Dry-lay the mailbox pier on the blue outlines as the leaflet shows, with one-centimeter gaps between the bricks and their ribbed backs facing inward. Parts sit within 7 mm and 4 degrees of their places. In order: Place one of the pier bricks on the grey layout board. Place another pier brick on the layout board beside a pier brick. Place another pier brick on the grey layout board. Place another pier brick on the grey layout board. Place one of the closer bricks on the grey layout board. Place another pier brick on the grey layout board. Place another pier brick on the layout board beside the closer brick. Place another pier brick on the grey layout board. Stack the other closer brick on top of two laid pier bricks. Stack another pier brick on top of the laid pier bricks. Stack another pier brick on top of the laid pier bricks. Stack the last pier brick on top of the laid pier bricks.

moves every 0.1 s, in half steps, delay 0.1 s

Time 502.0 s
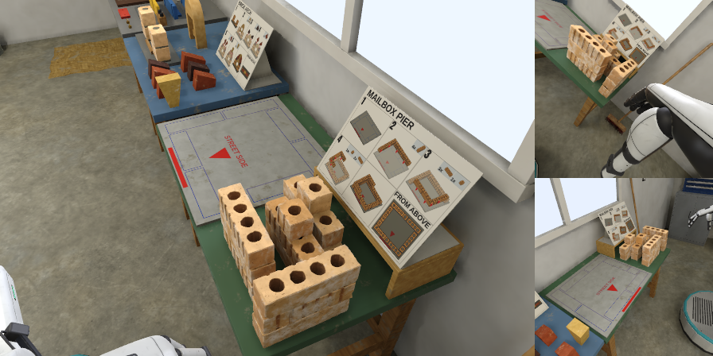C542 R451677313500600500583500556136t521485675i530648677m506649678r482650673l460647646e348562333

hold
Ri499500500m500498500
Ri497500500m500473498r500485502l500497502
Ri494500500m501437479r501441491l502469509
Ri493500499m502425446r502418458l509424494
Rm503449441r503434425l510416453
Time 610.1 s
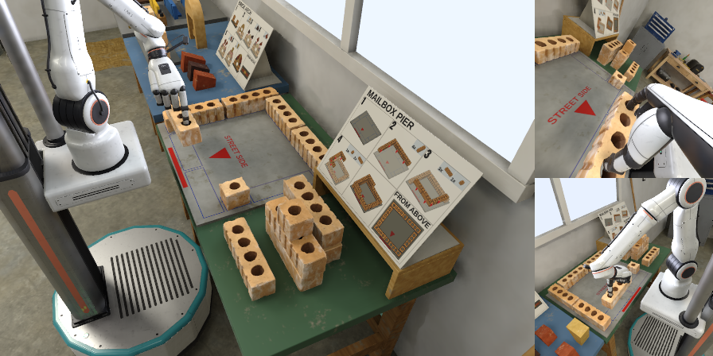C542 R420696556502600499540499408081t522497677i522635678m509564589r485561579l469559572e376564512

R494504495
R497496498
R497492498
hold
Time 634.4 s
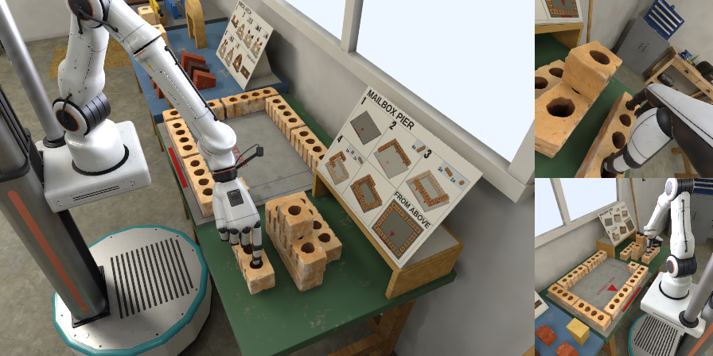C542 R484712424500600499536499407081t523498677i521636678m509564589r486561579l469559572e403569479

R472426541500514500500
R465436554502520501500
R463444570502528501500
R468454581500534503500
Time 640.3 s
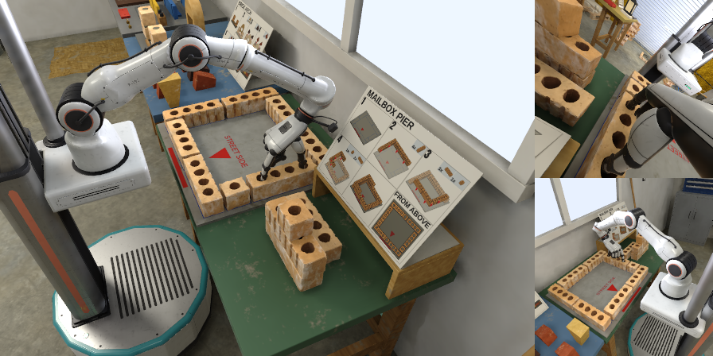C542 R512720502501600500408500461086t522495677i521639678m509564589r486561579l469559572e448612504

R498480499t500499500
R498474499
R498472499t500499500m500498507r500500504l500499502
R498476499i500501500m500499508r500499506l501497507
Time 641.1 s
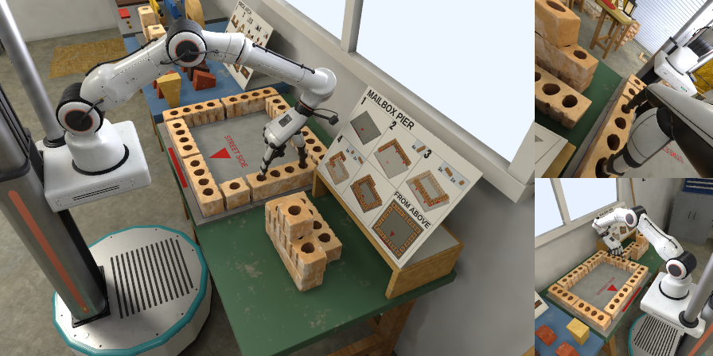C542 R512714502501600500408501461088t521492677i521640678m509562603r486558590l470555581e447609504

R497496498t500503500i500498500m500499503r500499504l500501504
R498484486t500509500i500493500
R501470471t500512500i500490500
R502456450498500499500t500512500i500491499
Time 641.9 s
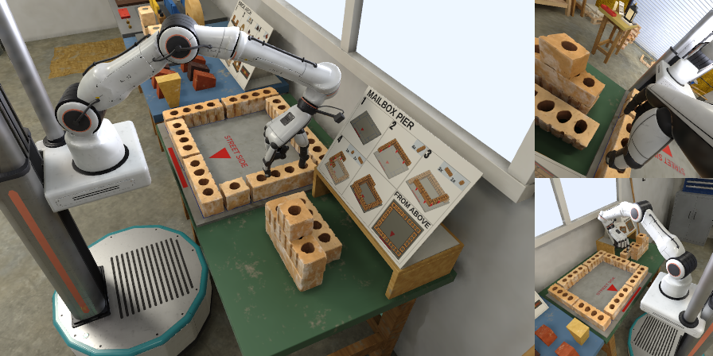C542 R514699481502600498408501461064t521508677i521625678m509561606r486557594l470555585e443602495

R506446405496500499500t499500500i500501500m500501500r500501500l501500500
R504446404493500500500t500508500i500494500m500500499r500500499l500500499
R504448404493502500500t500498500i500501500m500500502r500500501l500500501
R505450402m500500501
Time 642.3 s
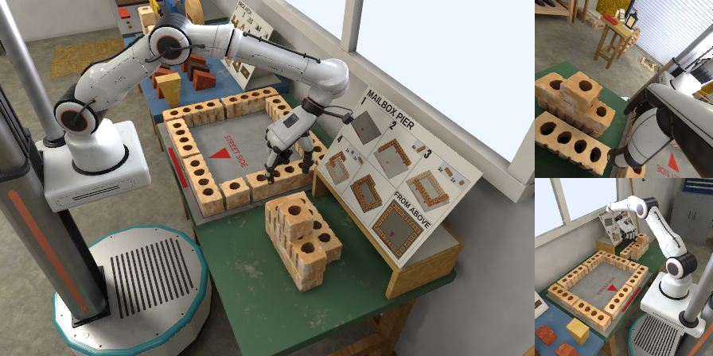C542 R515687460502600495408500462056t521513677i521620678m509562605r486557593l470555584e442599487

R507454403496500499500
R506460408494500498500t500499500
R504470416
R503482428494500498500
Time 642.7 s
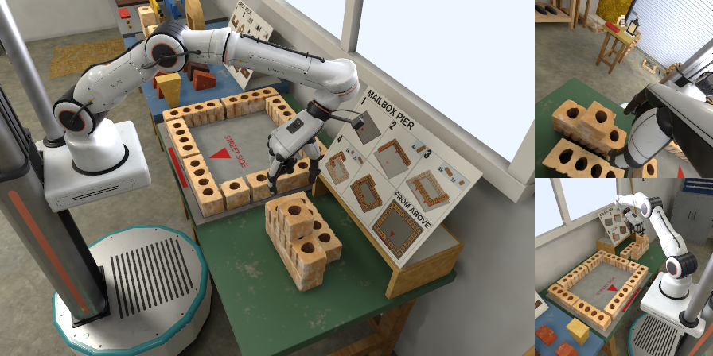C542 R516678439503600493408500462061t521510677i521623678m509562606r486557594l470555584e442602478

R502494440
R501506461
R500514480
R499512492
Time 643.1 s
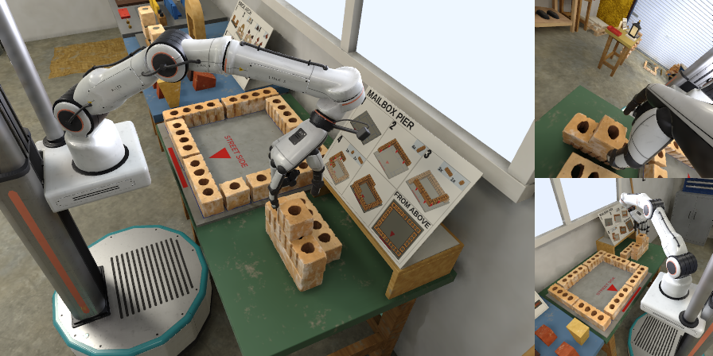C542 R517680430503600492408500462061t521510677i521623678m509562606r486557594l470555584e443605475

R497506498
hold
hold
hold
hold
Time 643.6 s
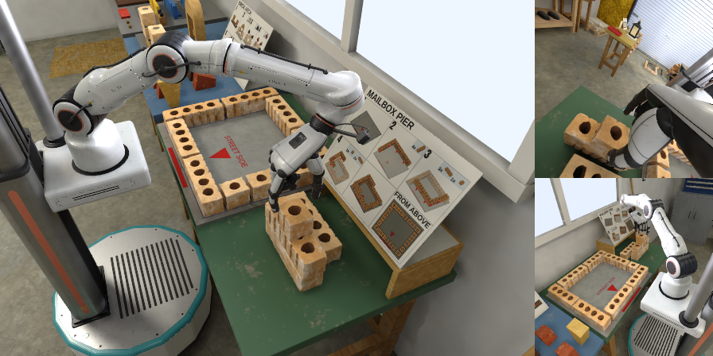C542 R517681429504600491408500462061t521510677i521623678m509562606r486557594l470555584e443604475

R500512497498502499500t500502500i500499500
R500528493t500505500i500497500
R501540496498502499500
R498542499t500504500i500496500
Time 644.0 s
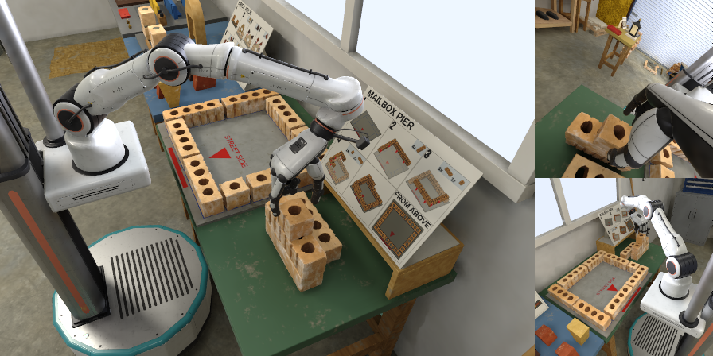C542 R518686428504599490407500463056t521514677i521620678m509562606r486557594l470555584e444607474

R496536502t500504500i500496500
R496526502t500504500i500496500
R499510502t500504500i500496500
Rt500504500i500495500
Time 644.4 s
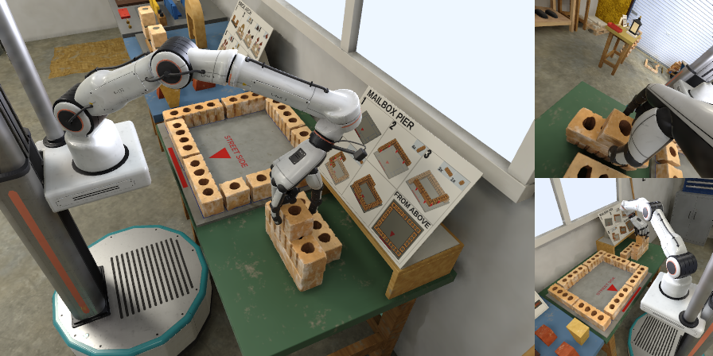C542 R518693428504599490407500463049t521518677i521615678m509562606r486557594l470555584e445608474

Rt500504500i500495500
Rt500504500i500495500
R497498500t500504500i500499500
Rt500504500
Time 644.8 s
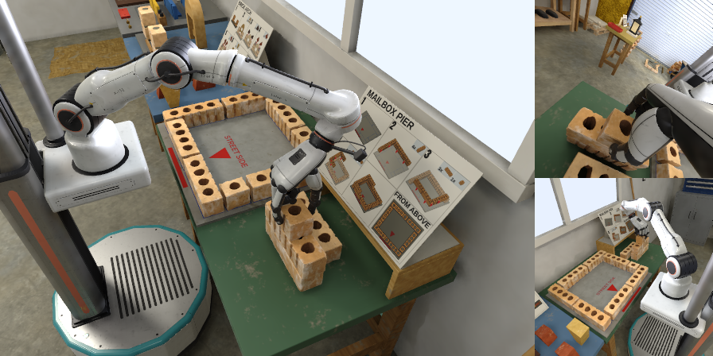C542 R518692428504599490407500463042t521523677i521612678m509562606r486557594l470555584e445608474

Ri500495499
Rt501513498i502484498m500500496r500500497l500500498
Rt502522496i503475496m500499495r500500496l501500496
Rt502526495i503472495m500500495r500500496l501501496
Rt502527495i503471495m500500495r500500496l501501496
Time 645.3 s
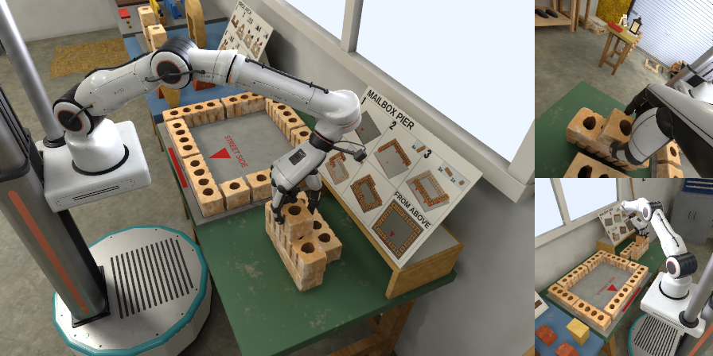C542 R518693428504599490407500463039t522525677i522610678m509561601r486557590l470556581e445608474

Rm500500496r500500496l501501497
Rm500500496r499501496l501501497
R497490500m500500496r499501496l500501497
R497480500m500500496r500501496l500501497
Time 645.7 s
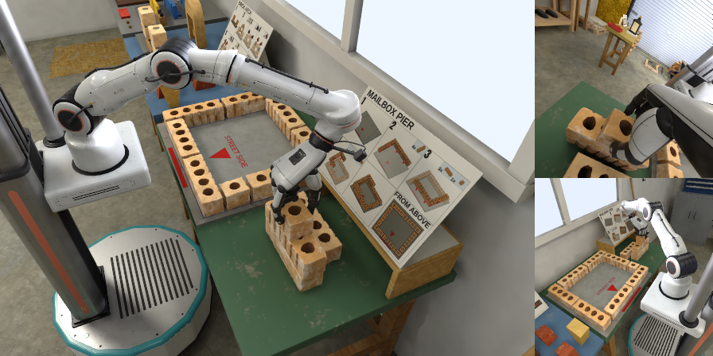C542 R517692428504599490407500463039t522525677i522609678m509562595r486558585l470558576e445608474

R496462505500498500500m500500496r500501496l500501497
R493446510
R483440530500494500500m500501497r499502498l500501498
R467452555500486500500
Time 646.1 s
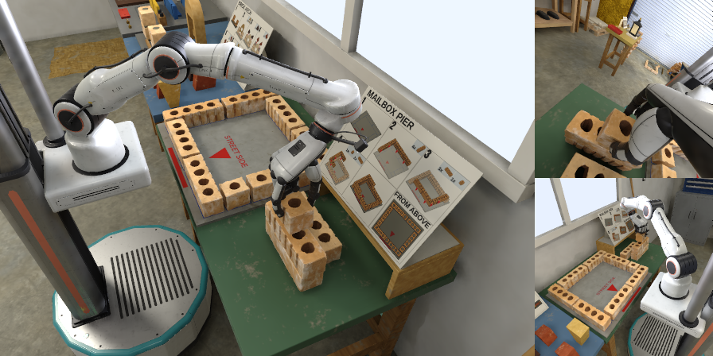C542 R516684431504599490408500461039t522525677i522609678m509562590r486559581l469559573e442602476

R454466580500480500500m500502499r499502498
R447480592499476502500
R446490594499476502500
R442496599502476501500
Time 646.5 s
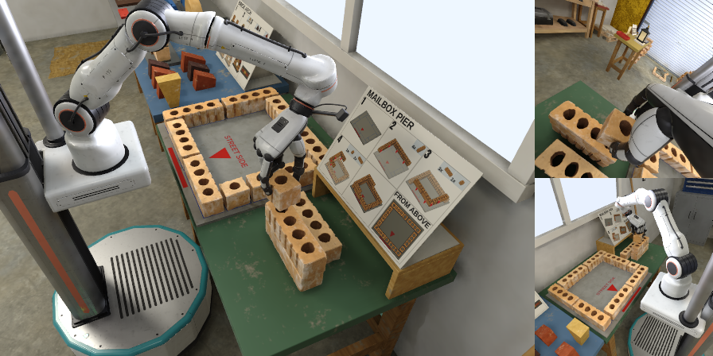C542 R506680450507599490416500445040t522525677i522609678m509564589r485561579l469559572e429585486

R443498597502476501500
R444502596500476503500
R443504597500476503500
R444504596502476501500
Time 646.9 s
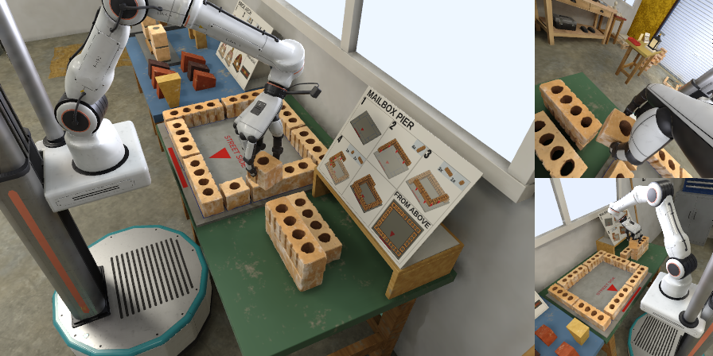C542 R494682471508599492428500430040t522525677i522609678m509564589r485561579l469559572e416575495

R446502594502476501500
R446504594502476504500
R446504594502476504500
R447504592502476501500
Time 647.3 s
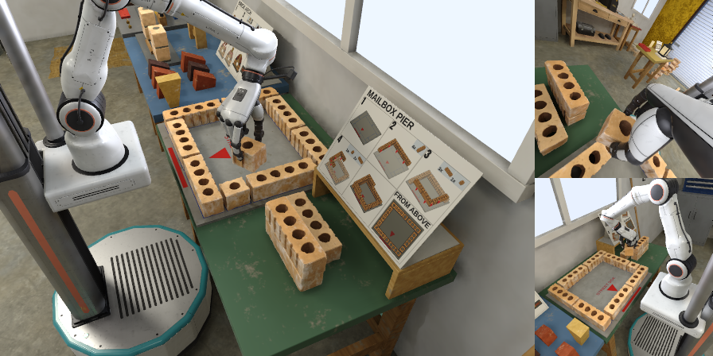C542 R483684492509599493443499418040t522525677i522609678m509564589r485561579l469559572e406570502

R443504595502476501500
R444504593502476501500
R447504592503476502500
R447504592503476502500
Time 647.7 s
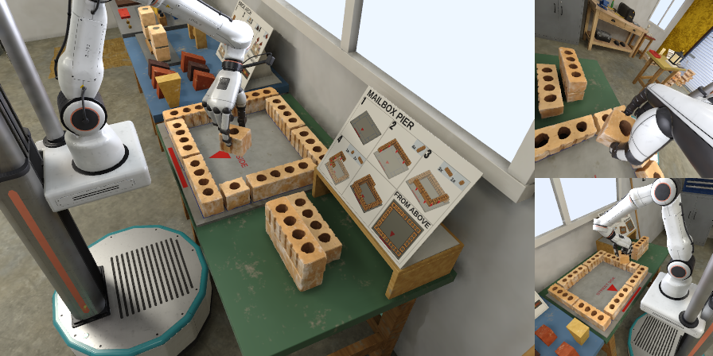C542 R471686513510599494459499409040t522525677i522609678m509564589r485561579l469559572e397567507

R448504594503476502500
R448504591502476501500
R448504594502474501500
R447506595503474502500
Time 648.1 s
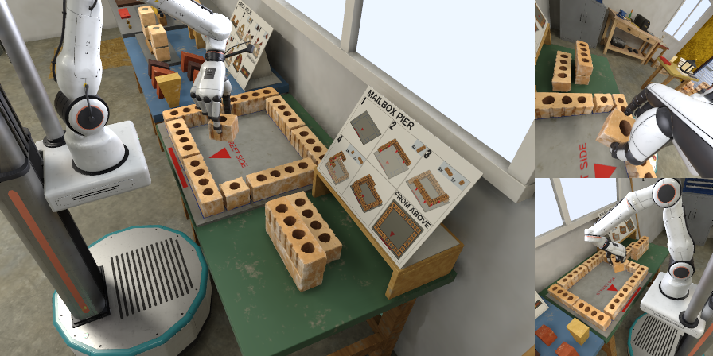C542 R460688534511599496477498403040t522525677i522609678m509564589r485561579l469559572e392567513

R447506595503474502500
R446506594503476502500
R447504592504476501500
R448504594504474501500
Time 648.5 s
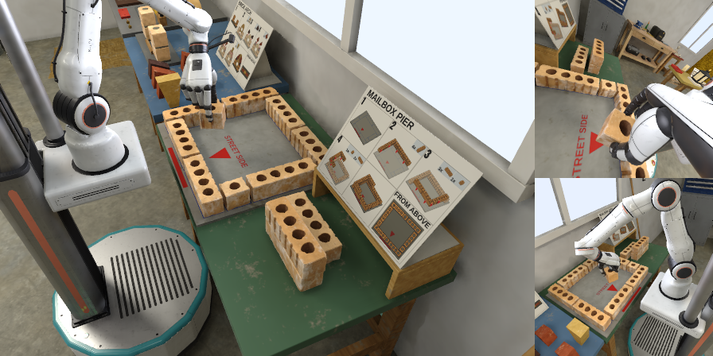C542 R448690556511599498496499400040t522525677i522609678m509564589r485561579l469559572e389568520

R448506594503474502500
R450506595503476502500
R450506592503476502500
R451506590503476502500
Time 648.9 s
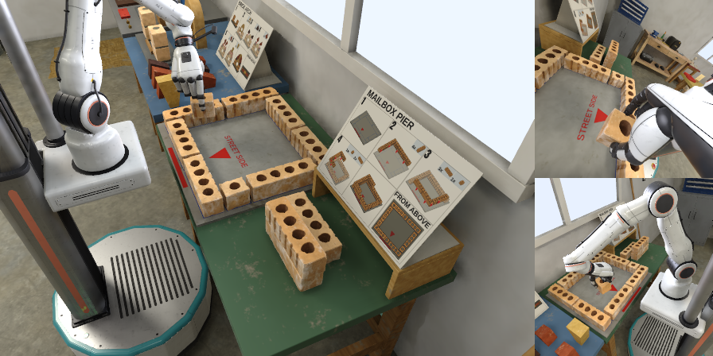C542 R437692577511599500515499401040t522525677i522609678m509564589r485561579l469559572e386572530

R452506589502476501500
R456506580502478501500
R461508570503480502500
R469508559503484502500
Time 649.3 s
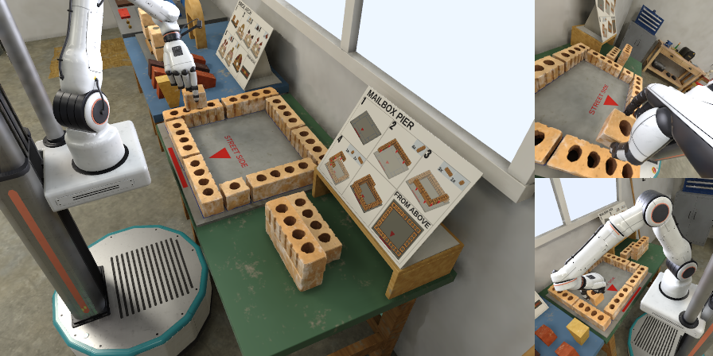C542 R427695595510599502532498405040t522525677i522609678m509564589r485561579l469559572e382577540

R478506543504488501500
R486506529504492501500
R492504514502496501500
R495502506502496501500
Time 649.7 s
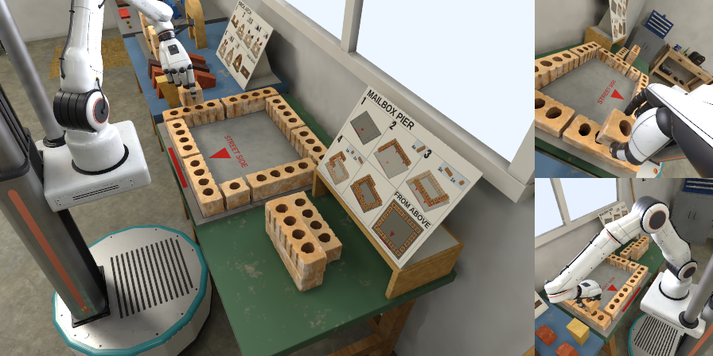C542 R423697602510599503537499407040t522525677i522609678m509564589r485561579l469559572e380579544

R498498503
hold
hold
hold
hold
